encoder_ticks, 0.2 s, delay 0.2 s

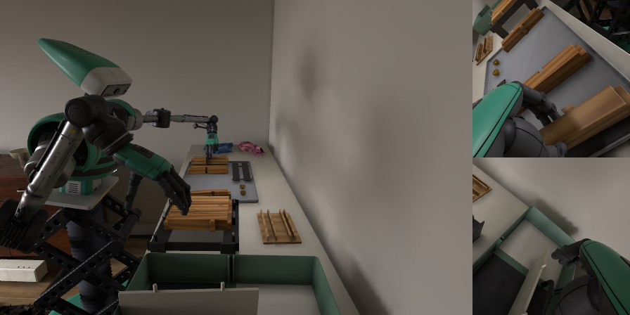R joints 16 65 45 105 72 -106 -2, 401 -523 297, -1 0 -100, 100 -2 -1, 96, tips 15 -12 123, 21 106 124, 4 106 125, -13 107 122, -28 104 102. L joints 86 65 -84 35 124 -101 -122, 453 563 60, 1 0 -100, 2 100 0, 27, tips 15 -24 124, 24 -65 125, 6 -66 125, -9 -41 58, -21 -39 53. Torso joints 204. Base. Camera 541 -1058 566, 4 95 -30, 100 -4 0
2229,2793,2556,3247,2863,844,2027,96,15,-12,123,21,106,124,4,106,125,-13,107,122,-28,104,102,3023,2791,1092,2442,3461,901,659,27,15,-24,124,24,-65,125,6,-66,125,-9,-41,58,-21,-39,53,204,0,0,2048

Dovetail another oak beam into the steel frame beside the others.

2228,2792,2555,3246,2862,845,2027,96,15,-12,123,21,106,124,4,106,125,-13,107,122,-28,104,102,3151,2914,1080,2734,3467,902,872,12,17,-45,119,22,-54,122,6,-58,122,-10,-42,56,-21,-41,51,204,0,0,2048
